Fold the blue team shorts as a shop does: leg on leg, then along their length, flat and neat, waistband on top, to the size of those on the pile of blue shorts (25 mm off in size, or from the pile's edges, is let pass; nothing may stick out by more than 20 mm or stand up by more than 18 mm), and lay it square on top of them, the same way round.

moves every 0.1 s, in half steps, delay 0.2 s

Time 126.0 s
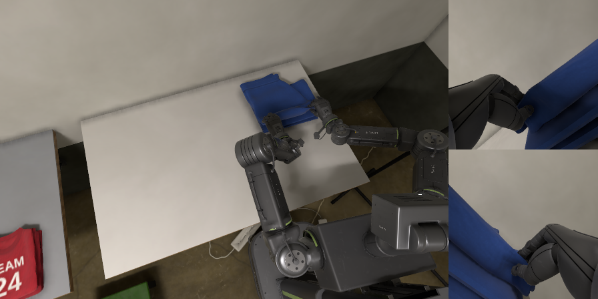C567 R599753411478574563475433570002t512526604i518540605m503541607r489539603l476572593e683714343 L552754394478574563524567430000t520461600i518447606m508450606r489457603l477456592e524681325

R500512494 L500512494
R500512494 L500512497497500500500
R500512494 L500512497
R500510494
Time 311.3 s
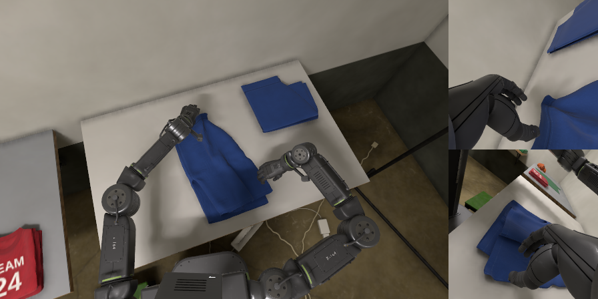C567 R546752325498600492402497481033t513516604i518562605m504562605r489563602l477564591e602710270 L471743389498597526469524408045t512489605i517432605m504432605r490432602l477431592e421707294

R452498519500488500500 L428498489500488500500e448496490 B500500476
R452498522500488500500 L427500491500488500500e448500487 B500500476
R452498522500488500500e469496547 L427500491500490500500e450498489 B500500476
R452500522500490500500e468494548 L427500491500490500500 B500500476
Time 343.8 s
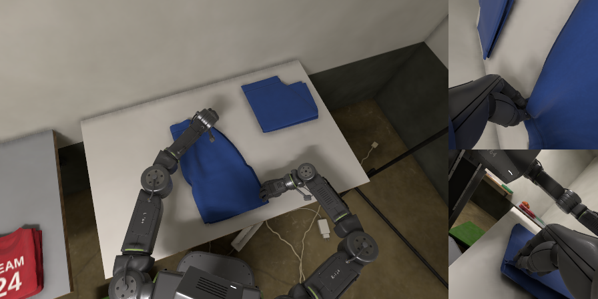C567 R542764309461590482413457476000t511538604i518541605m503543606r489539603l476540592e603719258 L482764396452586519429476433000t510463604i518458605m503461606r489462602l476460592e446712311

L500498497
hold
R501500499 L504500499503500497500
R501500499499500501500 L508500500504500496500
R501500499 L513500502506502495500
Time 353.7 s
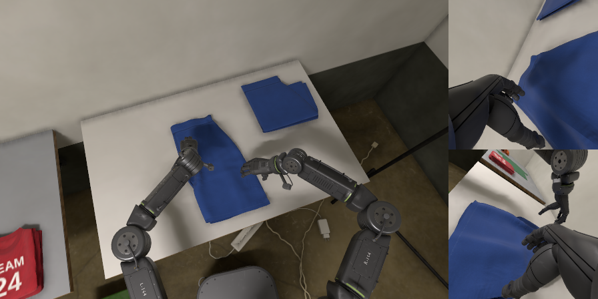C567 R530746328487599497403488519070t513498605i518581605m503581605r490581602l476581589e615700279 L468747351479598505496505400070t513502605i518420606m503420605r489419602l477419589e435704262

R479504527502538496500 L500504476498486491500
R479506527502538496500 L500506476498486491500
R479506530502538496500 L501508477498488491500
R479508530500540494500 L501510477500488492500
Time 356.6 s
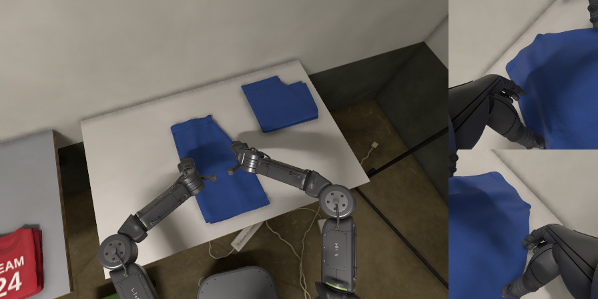C567 R514757352499600501465499594070t513498605i518581605m503581605r490581602l476581589e582688289 L469757336499600502531502405070t513502605i518420606m503420605r489419602l477419589e425707257

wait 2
R500500497 L501500499
R500504497 L501504499
R500510497 L502508496
R500514497 L502514496
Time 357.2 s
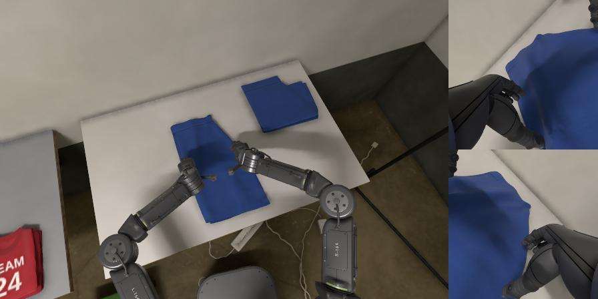C567 R515757352499600501465499594070t513498605i518581605m503581605r490581602l476581589e583688289 L470757336499600502531502405070t513502605i518420606m503420605r489419602l477419589e425707257

R500518497 L502518496
R500522497 L501522499
R500524497501500499500 L501522499
R500524497 L503524497
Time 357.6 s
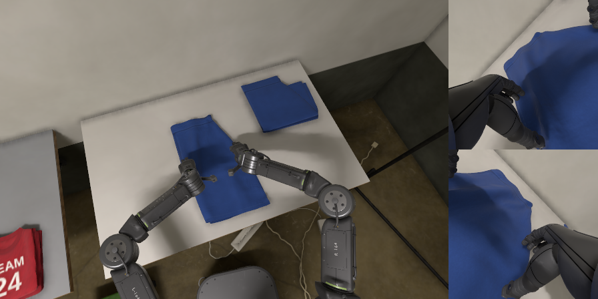C567 R514760352499600501465499594070t513498605i518581605m503581605r490581602l476581589e582690289 L470760336499600502531502405070t513502605i518420606m503420605r489419602l477419589e425708257

R500520497 L502520496
R500518497 L500518497
R500514497 L500512497
R500508497 L501508499
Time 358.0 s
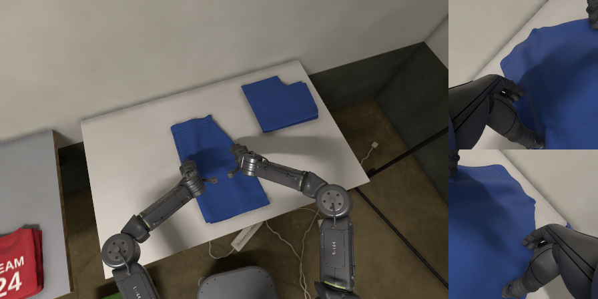C567 R514764352500600502465498594070t513498605i518581605m503581605r490581602l476581589e582692290 L470764336499600502531502405070t513502605i518420606m503420605r489419602l477419589e426711257

hold
hold
L500500497
hold
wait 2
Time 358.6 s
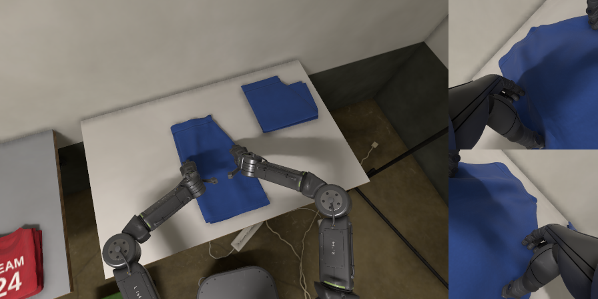C567 R514766351500600502465498594070t513498605i518581605m503581605r490581602l476581589e581693290 L470766336499600502531502405070t513502605i518420606m503420605r489418602l477419589e426712257

R501500499
hold
R501502499 L500502497
R500502497
R500504497 L500504497
hold
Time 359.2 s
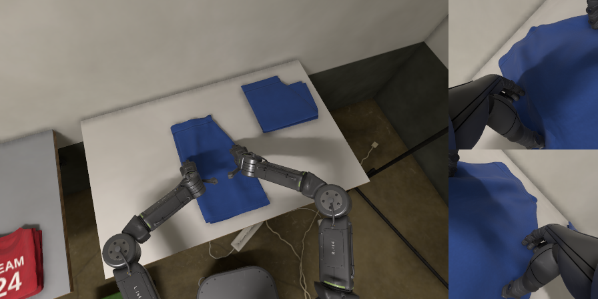C567 R515766352500600502465498594070t513498605i518581605m503581605r490581602l476581589e581693290 L470766336499600502531502405070t513502605i518420606m503420605r489418602l477419589e426712257

R500502497 L500502500
R500502497 Lr501501500
hold
Lr500502501
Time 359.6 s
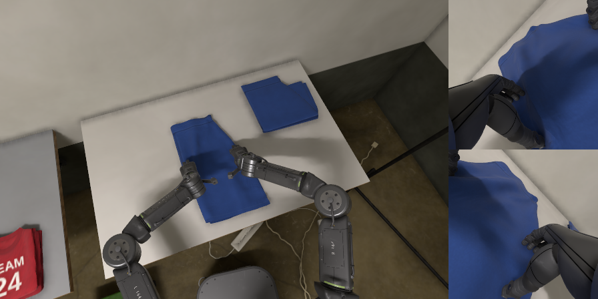C567 R514767352500600502465498594070t513498605i518581605m503581605r490581602l476581589e581694290 L470766336499600502531502405070t513502605i518420606m503420605r489418602l477419589e426712257

R501500499 L500502497r500502501
hold
hold
R500500497 Lm501499501
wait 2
Lr499503500
R501500499 L497500497t500497500r499504500l500502501
R501502499 L496502496t500491501i500504501m500502500r499506500l500503501
L494502497t500485501i500507501m500504500
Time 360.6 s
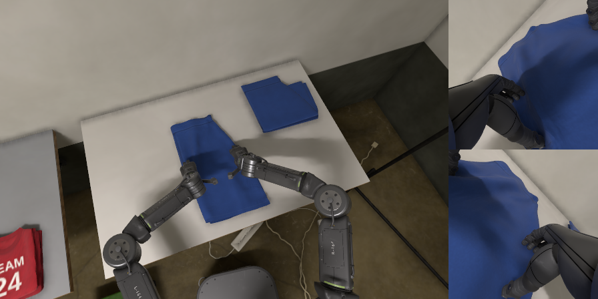C567 R515767352500600502465498594070t513498605i518581605m503581605r490581602l476581589e581694290 L470766336499600502531502405071t513502605i518420606m504419606r490418602l477419589e426712257

L494502497t500488501l500502501
R503500497 L494498497t500495500i500503500r500502500l500501501
L496500496t500501499i500500499r500503500l500503501
L496500496t500504499r500503500
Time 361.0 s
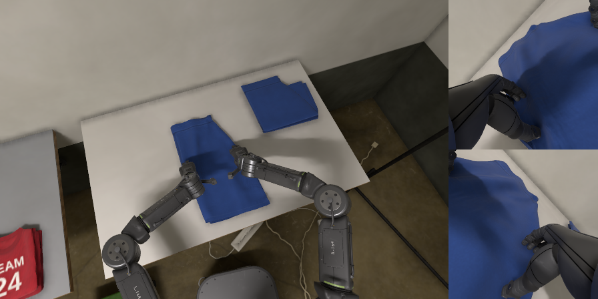C567 R515767352500600502465498594070t513498605i518581605m503581605r490581602l476581589e581694290 L469767336499600502531502405054t513490606i517426607m504422606r489424602l477422591e425712257

L494502497i500500499m499502499r500504500l500503501
R501502499 L494502497t500502500i500501500m499503500r500505500l500504500
L496502496
R501500499 L497502497i500501500m500502500l500503500
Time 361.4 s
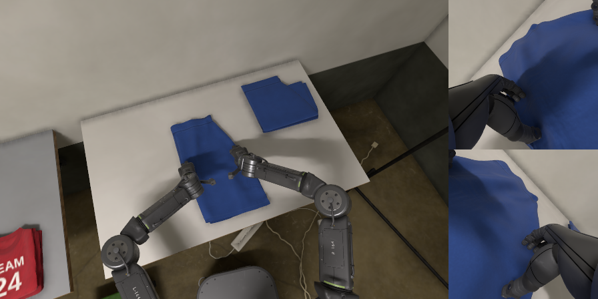C567 R515767352500600502465498594070t513498605i518581605m503581605r490581602l476581589e581694290 L468767335499600502531502405056t513493605i518426605m504423605r489427602l477426592e425712256

Rm500499500 Lr500502500
Lt499501500
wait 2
R501502499 L500502497
Rt499500499 L500504497
R501504499
L500506497
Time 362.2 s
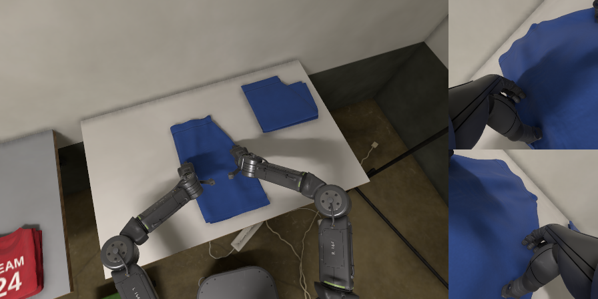C567 R515767352500600502465498594070t513498605i518581605m503581605r490581602l476581589e581694290 L468767335499600502531502405055t514493605i517427605m503425605r489430602l477429592e424713256

R501504499t499500500
R501504499
R501506499m500499501
hold
Rt499501501
Lr500501500
hold
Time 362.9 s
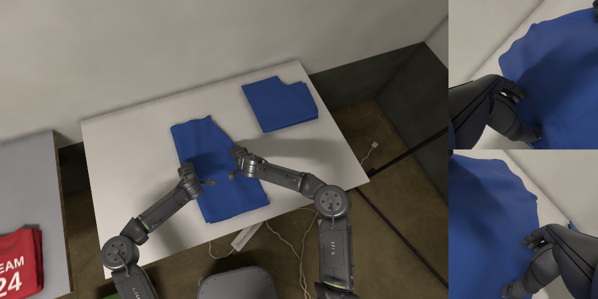C567 R515768352500600502465498594071t513497604i518581605m504581605r490581602l476581589e581695290 L468767335500600502531502405054t514493605i517427605m503425605r489430602l477429592e424713256

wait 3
Rt499504500i500495500m500495500r500496500l500496502 L500508500t499492499i500505500m500503500
Lt500476496i500513499m500508499
R501504499t500504500i500495500r500496500l500496502 L500506497t502459488i500522497m500513498r500502500l500501500
Rt500504500i500495500m500495500r500496500l500496501 Lt504456482i500526494m500517497r500505500l500505500
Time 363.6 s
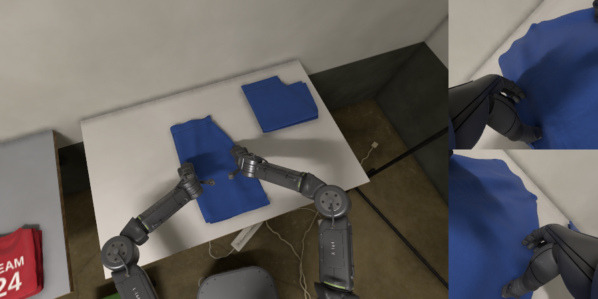C567 R515767352500600502465498594070t513498605i518580605m504581605r490581602l476581589e581695290 L468767335500600502531502405054t514492605i517427605m503425605r489430602l477429592e424713256

R500506500t500505500i500495500m500495500r500496500l501495501 Lt503466482i499524493m500517497r500510500l500510500
Ri500495500m500495500r500496500l500495500 L501504499t502481489i499521493m500515497r500512500l500512500
Rt499506500i500495500m500495500r500495500l500498499 L501506499i499522493m500511498r500511500l500510500
R501504499i500495500m500495500r500495500l499500499 Lt502483490i500523492m501510498r500508500l500507500
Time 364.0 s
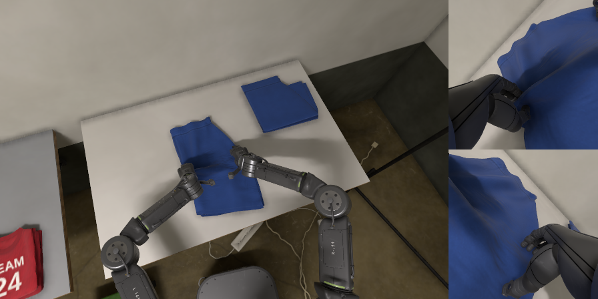C567 R515768352500600502465498594063t513500604i518575605m504576605r490575602l477573592e581695290 L468768335499600502531502405003t516458596i518442604m503442603r490435602l477434592e424713256

Rt500506500i500495500m500495500r500495500 Lt502481488i500524491m501510497r500507500l500506500
R501506499t500506500i500495500m500495500r500495500l500498499 Lt502480488i500524491m501510497
Rt500506500i500495500m500495500r500495500l500496500 Lt502479486i499525490m500511496r500505500l500503500
Rt500507500i500495500m500495500r500495500l500496500 Ll500502500
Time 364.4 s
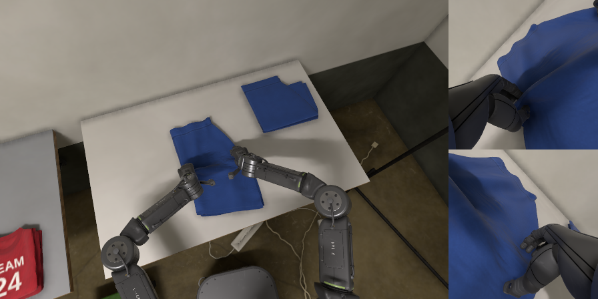C567 R515767352500600502465498594056t513502604i518571605m504572605r490570602l477570592e581695290 L468768335499600502531502405000t516458597i518444605m504446604r489445603l476445592e424713256

Ri500495500m500495500r500495500l500495500 Lt503478485i503526489m501511496r500504499l500502500
Rt499507500i500495500r500495500
Ri500495500m500495500r500495500l500496500
Rt499507500i500495500r500495500l500495500 Lr500503500l501501500
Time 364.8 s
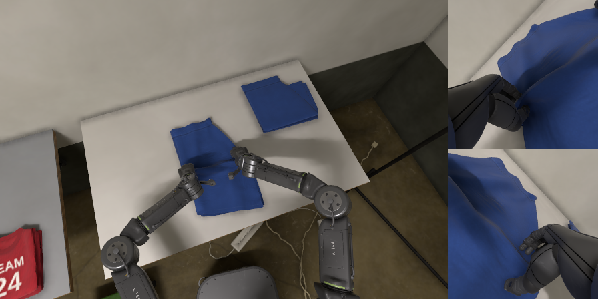C567 R515767352500600502465498594049t513505604i518567605m504568605r490564602l477566592e581695290 L468768335499600502531503405000t515458598i515444605m503447604r489448603l476449592e424713256

Ri500495500m500496500r500495500l500495500 Li501527489m500512495
Rt500506500i500495500m500496500r500494500l500495500 Lt502478485
Rt500506500i500495500m500496500r500494500l500495500 Ll500501500
Rt500506501i500494500m500496501r500494500l500495500 Lt503477484i501527488r500502499
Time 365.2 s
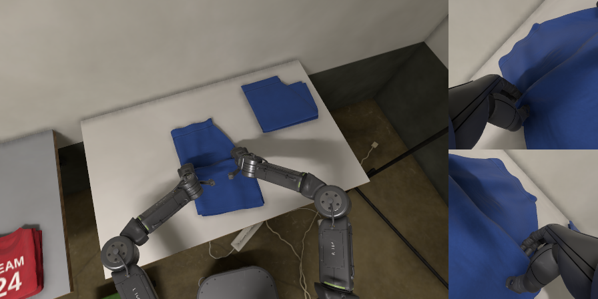C567 R515767352500600502465498594041t513509604i518562605m504563605r490558602l477559592e581695290 L468768335499600502531503405000t516458598i516444605m504448604r489451603l477450592e424713256

Rt500506500i500494499m500496500r500494500l500495500 L499506499t503476484l500501500
R501506499t500506500i500494499m500495500r500494500l500495500 Lm501512495
Rt500507500i500494500m500495500r500494500l500495500 L501508499i500528488l500501500
Rt500507500m499496500r500494499l500495500 Li499528488m500513495r500501500
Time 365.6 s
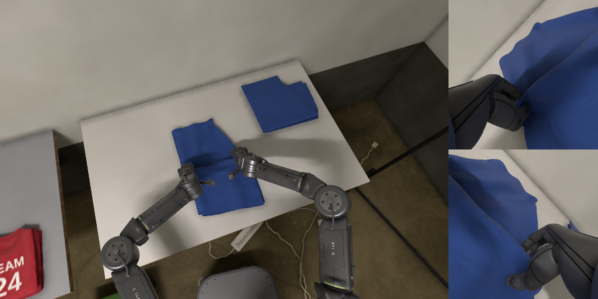C567 R515767352500600502465498594035t513511605i518559606m504560605r490552603l477554592e581695290 L468767335499600502531503405000t516458598i517445606m503448604r489452602l477451592e424713256

Rt500507500i500495500m499496500r500494499l500495500
R500506500t500508499i500493499m500495500r500494499l500495500 Lt502476483l500501500
Rt500509499i500493499r500495500l500494500 Li500529487r500501500
Ri500494500m500495501r500495500l500494500 L501506499t502475483
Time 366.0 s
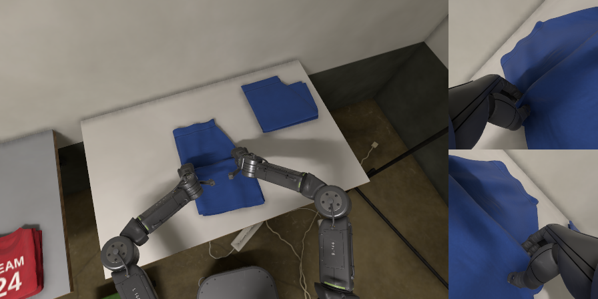C567 R515767351500600502465498594026t513515605i518553606m503554605r490545602l476547592e581695290 L468767335499600503531503405000t516458598i517444606m503449605r489453602l477452592e424713256

Rt500508500i500495500m500496500r500496500l501495500
Rt499508500i500494500m500495500
R501506499t499506500i500493499m500494500 Lm501513494r501501500l500501500
Rt500503499i500492499
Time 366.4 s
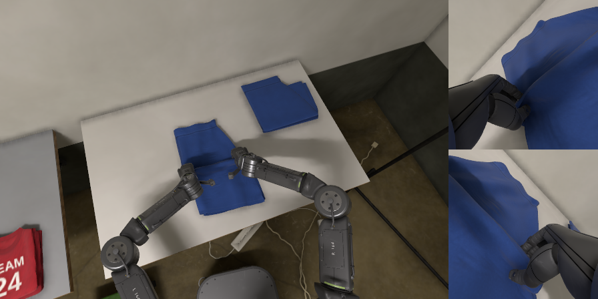C567 R515767352500600502465498594017t513519605i518549606m503549606r489541603l476541592e581695290 L468767335499600502531503405000t516458599i516444606m503449605r489454602l477452592e424713256

R501506499i500492498m500495500 L500508500i500530487
Rm500494499 Lm502513494r500501500
Ri499494498m500494499
Rt501520495i498491497m500496498 Lt502474482
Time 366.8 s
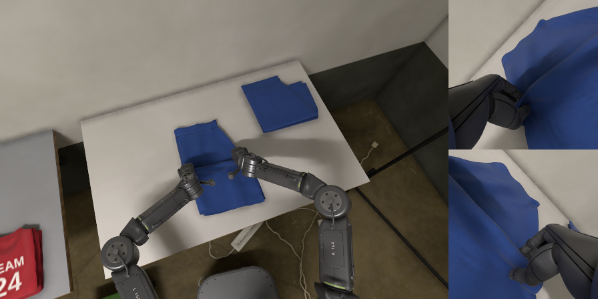C567 R515767352500600502465498594011t513520605i518544606m503544606r489539603l477540592e581695290 L468767335499600502531502405000t516457599i516444606m502449605r490454602l477453592e424713256

R501506499t503537486i497483492m501493495 L501506499r500502500
Rt506548473i497475485m501489492
Rt506545473 L501508499l500501500
Rt506544473m501488493 Lt502474481i499531486m502514493
